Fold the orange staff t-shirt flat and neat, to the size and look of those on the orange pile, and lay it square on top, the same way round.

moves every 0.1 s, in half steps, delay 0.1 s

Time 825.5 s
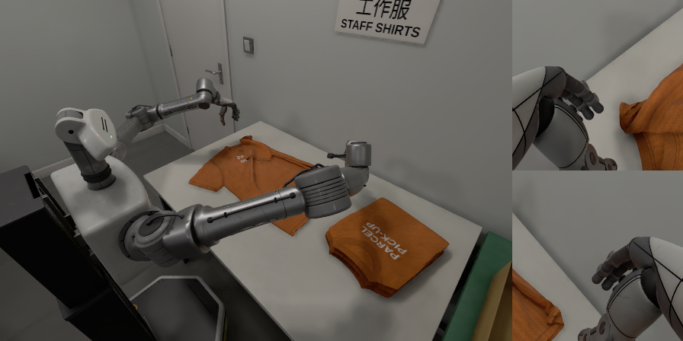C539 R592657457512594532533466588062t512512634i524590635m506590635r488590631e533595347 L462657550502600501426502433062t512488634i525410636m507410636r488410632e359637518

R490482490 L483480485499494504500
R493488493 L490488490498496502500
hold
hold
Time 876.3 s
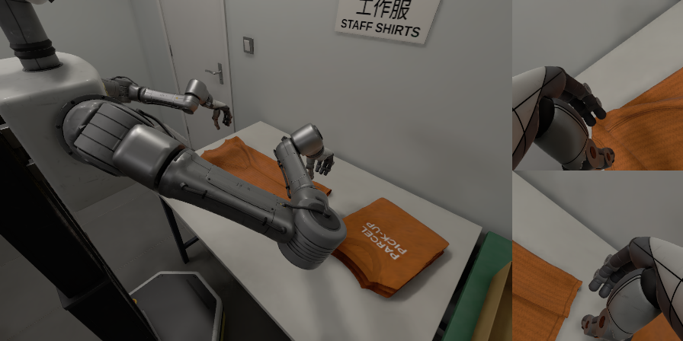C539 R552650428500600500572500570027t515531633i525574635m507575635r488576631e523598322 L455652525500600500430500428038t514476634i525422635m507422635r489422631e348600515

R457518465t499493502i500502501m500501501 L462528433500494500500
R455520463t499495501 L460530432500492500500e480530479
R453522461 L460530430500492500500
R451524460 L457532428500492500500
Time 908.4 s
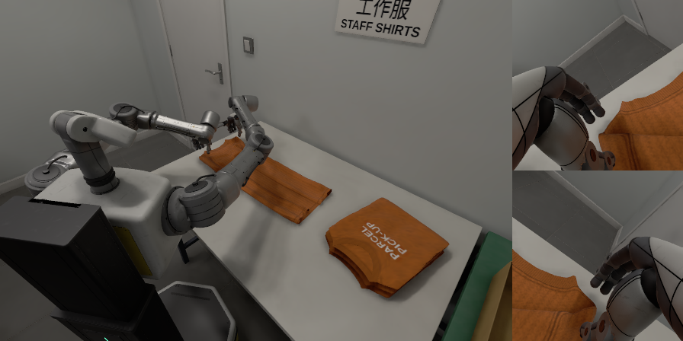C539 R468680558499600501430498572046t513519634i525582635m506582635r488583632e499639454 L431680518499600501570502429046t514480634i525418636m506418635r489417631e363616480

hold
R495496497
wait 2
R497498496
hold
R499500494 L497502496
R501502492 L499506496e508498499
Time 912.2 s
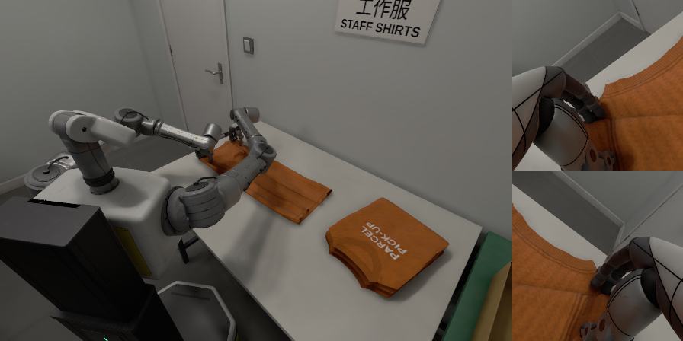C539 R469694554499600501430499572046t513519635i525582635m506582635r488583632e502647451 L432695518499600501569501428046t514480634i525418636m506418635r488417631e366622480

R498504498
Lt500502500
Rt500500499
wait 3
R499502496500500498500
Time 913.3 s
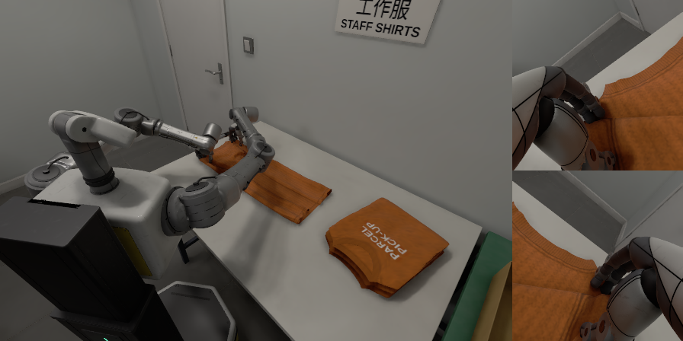C539 R469694554501600499430501571047t513519634i525582635m506582635r488583632e500646452 L432695518499600501569501428046t514480634i525418636m506418635r489417631e366622480

Rt500500501 Lt500502500
R498502498 Lr499500501
R499504496 L498506498
hold
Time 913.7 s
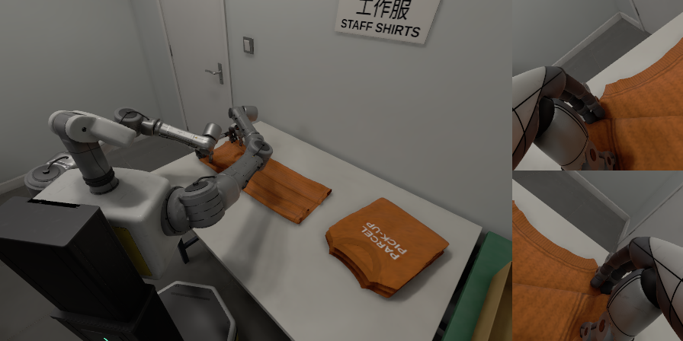C539 R469694554503600497430504571047t513519634i525582635m506582635r488583632e498645453 L432694518499600501569501428046t513481634i525418636m506418636r489417631e366622480

Lr500501500
Lm500499500
hold
Rt500499500 Lt500502501r500500499
Rt501503500i500497500m500497500r500496500 Lt500498501i500504500m500504500r500504499
R501504494t501505500i500495500m500495500r500494500 L499506496t501496500i500506500m500505500r500506500
R503504493 L503506493t501495500m500505500r500505500
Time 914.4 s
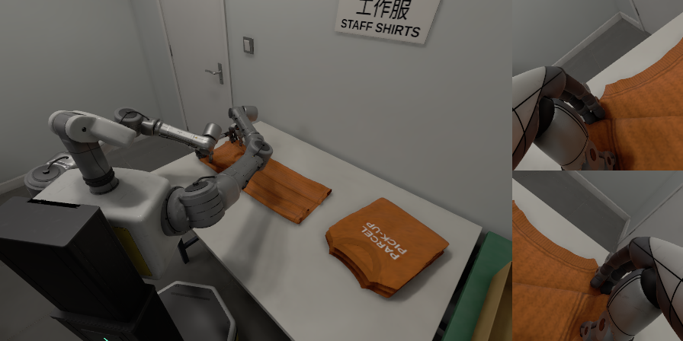C539 R469695554503600497430504571044t514520634i525581635m506581635r488581632e499645453 L432694518499600501569501428044t513480634i525419636m506420635r489419631e366622480

R503504493t501505500i500496500m500495500r500494500 L503506493t501495500i500506500m500505500r500505500
R503504493t501505500i500496500m500495500r500494500 L503506493t501496500i500506500m500505500r500505500
R505506491t501505500i500496500m500495500r500494500 L503506493t501496500i500506500m500505500r500505500
R505506491t501505500i500495500m500495500r500494500 L503506493t501496500i500506500m500505500r500505500
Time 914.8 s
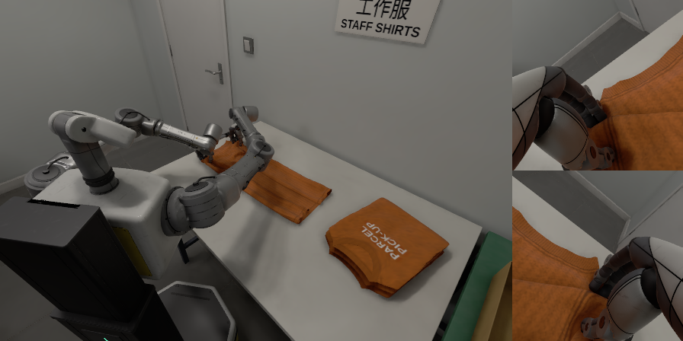C539 R470694553503600497430504571034t514525634i525576635m506574635r488574632e500646453 L433694517499600501569501428032t514475634i525427636m506426635r489426631e366622480

R505504491t501505500i500495500m500495500r500494499 L503506493t501496500i500506499m500505500r500505500
R503504493t501505500i500495500m500495500r500493499 L503506495i500507499m500505500r500505500
R503506493t501505500i500495500m500495500r500494499 L503506495t501497500i500506499m500505500r500505500
R503506491t501505500i500495500m500495500r500495500 L503504493t500497500i500504500m500505500r500505500
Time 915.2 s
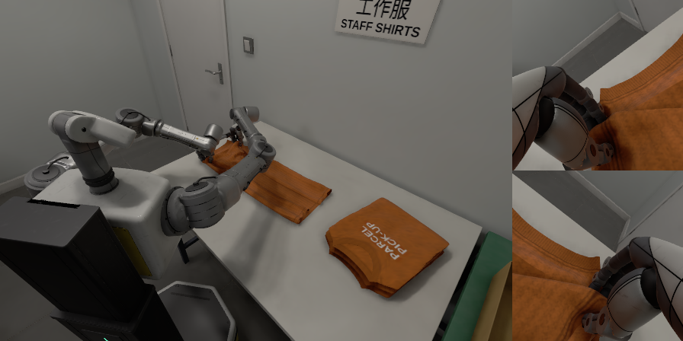C539 R471694552503600497430504571023t515530634i525570635m506569635r488568631e502646452 L433695516499600501569501428021t515471634i525434635m506432635r489432631e367622480

R505504491t501505500i500495500m500495500r500495500 L503504493t500497500i500504500m500505500r500505500
R505504491t501505500i500495500m500495500r500495500 L505504493t500497500i500504500m500505500r500505500
R505506493t501505500i500495500m500495500r500494500 L505504493t500497501i500505500m500505500r500505500
R505506493t501505500i500495500m500495500r500494499 L505506493i500505500m500505500r500505500
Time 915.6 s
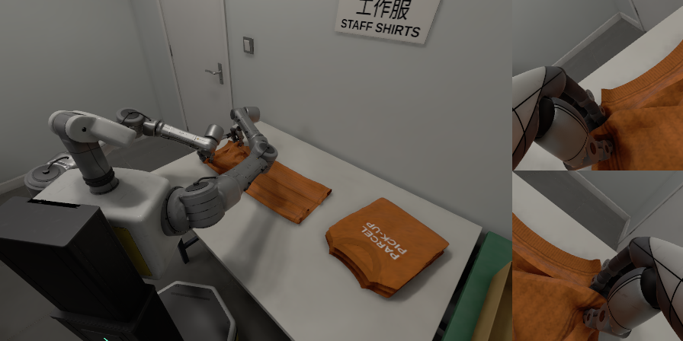C539 R471694551503600497430504571013t516535635i525564636m506563636r488563632e503647451 L434694515499600501569502428014t516467634i525438635m506436636r489438631e368622479

R505506491t501505500i500494500m500494500r500493499 L503506493t501496501i500505500m500506500r500506500
R505506491t501506500i500494500m500494500r500493499 L503506493t501495500i500506499m500506499r500506500
Rt501506499i500493499m500493499 Lt501494500i500507499m500507499r500506500
Rt501507500i500493499m500493499r500494500 Li499507499m500501499r500505499
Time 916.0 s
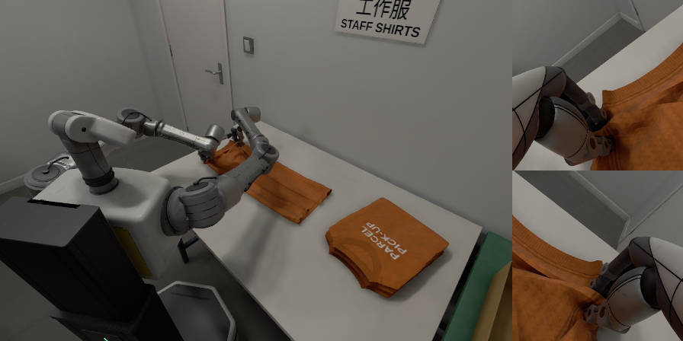C539 R472694551503600497430504571004t516538635i525559636m507558637r488557632e505647450 L435694514499600501569502428007t516464635i526442636m507440636r489444632e369622479

Rt500502499i500493498m500493498 Lt500498499i499506499m500501499
R500506498t502517495i498491497m499494497 Lt502482495i497510496m500507497
Rt504533486i495483493m499488494 Lt504468487i495518492m499512495
Rt506545477i494478489m498485492 Lt506456478i494524488m499516493r500501500
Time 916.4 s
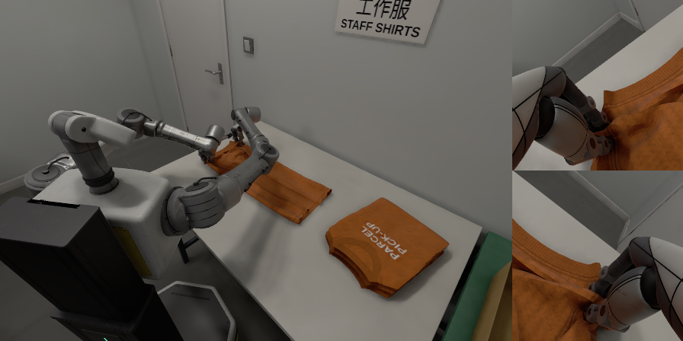C539 R472694551503600497430504571000t516538635i525554635m507556637r488553632e505647450 L435694514499600501569502428005t516464635i525444636m507441636r489448631e369622479

Rt506545477m499485492 L498506498t506457478i495525487
Rt506544477m497485492 Lt506458478
Rt506544477i493478489 Lt506458479
Rt506542477 Lt506458479
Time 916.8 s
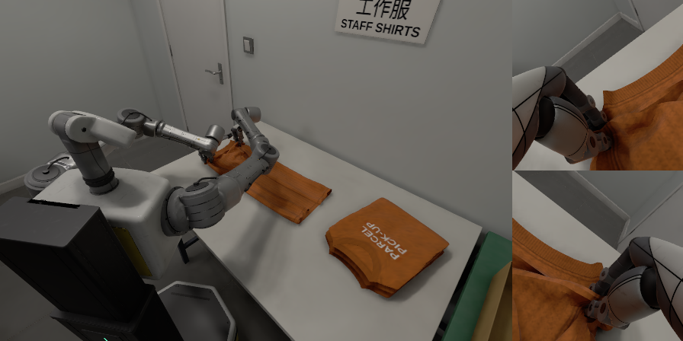C539 R472694550503600497430504571000t517542635i525554636m506554636r488552632e505647450 L435694514499600501569502428002t517461635i525444636m508442636r489448631e369622479

Rt506542477m499485492 Lt506458479
Rt506543477i493477488 Lt506458478
R502504498t506543477 L498504498t506458478m497515492
R503496495t506543477 L499496496t506458478
R503486493502502500500t506543477 L501486494t506458478
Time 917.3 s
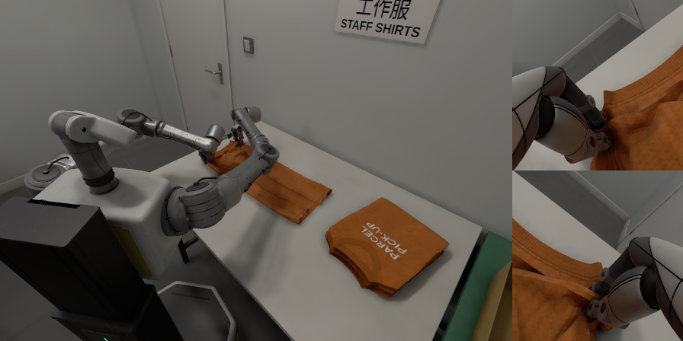C539 R472694551503600497430504571000t517542635i526553636m507554637r488552632e505647450 L435694514499600501569502428002t517461635i525443636m504442636r489448631e369622479

R505474491t506542477 L503474493502500500500t506458479
R506466489502500502500t506542477 L503464491t506458478i493526487m504514493
R508460488t506542477 L504460489502500502500t506458478e515466495
R508460488502500502500t506542477 L506460489t506459479e517450491
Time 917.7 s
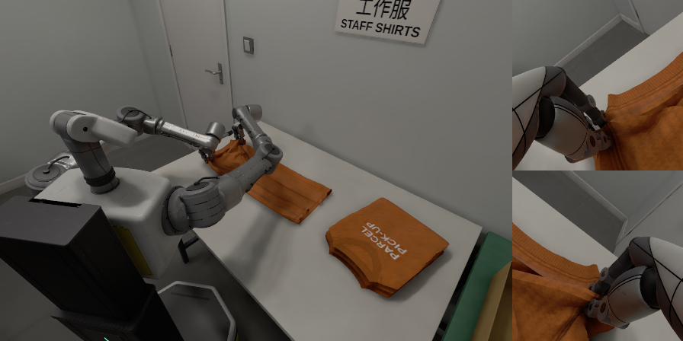C539 R474689549502600498430503572000t517542635i526554636m507554637r488552632e508646448 L436689513499600502569502428001t517460634i526443636m505442636r489449631e369620479

R510456486505500503500t506542477 L510460486t506459478e521454490
R511458484t506542477 L510458486t506458479m498516492e516456489
R513456484502500502500t506542477 L511454484500500502500t506458479e522452486
R513458482502500502500t506542477 L511456482t506458478e524458486
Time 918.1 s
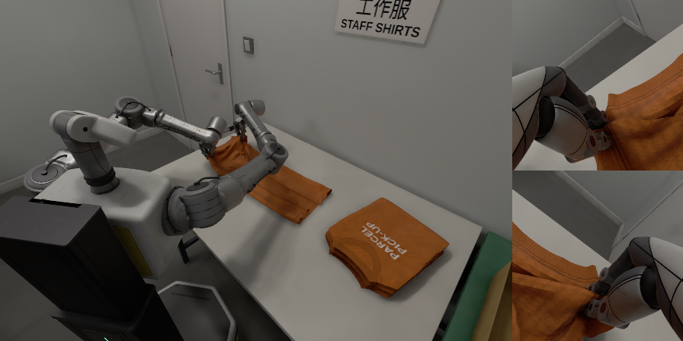C539 R476681547500600501430500572000t517542635i526553636m507554637r488552632e513644446 L439681511498600502570503428001t517460635i526444636m510442637r489449631e372609477

R515458481503500504500t506542477 L515460481502500502500t506458478e526460483
R517460481503500504500t506542477 L515460481t506458478e529456481
R517462479t506542477 L517462479t506458478e525464481
R516464477502500502500t506542477 L517464479500500502500t506458478i492526487e524474484
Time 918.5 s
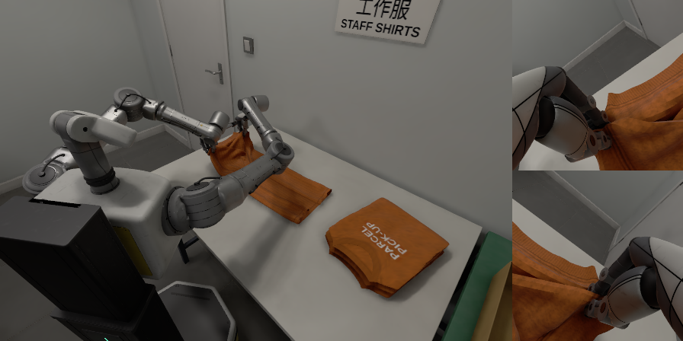C539 R480673544498600503430497572000t517542635i526553636m507554636r488552632e518641443 L442673507497600504570505428001t517460635i526444636m510441637r489449631e377599474

R517466479503500504500t506542477 L515468479t506458478e525472481
R517470481t506542477 L517470479t506458478e529466477
R517474481500500502500t506542477 L515474479502500500500t506458478e525472480
R515476481502500502500t506542477 L513476482t506458478
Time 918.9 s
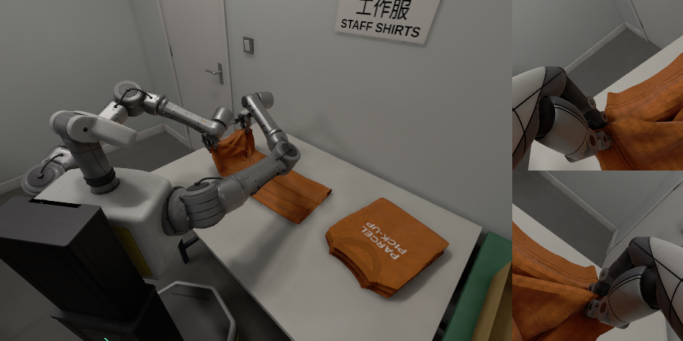C539 R484667540497600504430495571000t517542635i526553636m507554636r488552632e523640439 L446667503496600504570506428001t517460635i526444636m510441637r489449631e381592470

R513480482t506542477 L511480484t506458478
R509486484t506542477 L510484486500500502500t506458478
R507490491t506542477 L507490491t506458478
R501494496t506542477 L501496494500500500500t506458478
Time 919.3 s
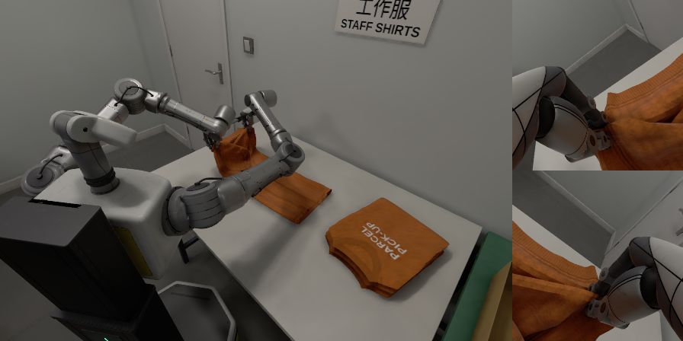C539 R487663537496600505430494571000t517542635i526553636m507554636r488552632e526639436 L449663500495600505570507429001t517460635i526444636m510441637r489449631e384589467

Rt506542477 Lt506458478m495517491
Rt506542477 L496498499t506458478
Rt506542477 Lt506457478
Rt506542477 Lt506457478
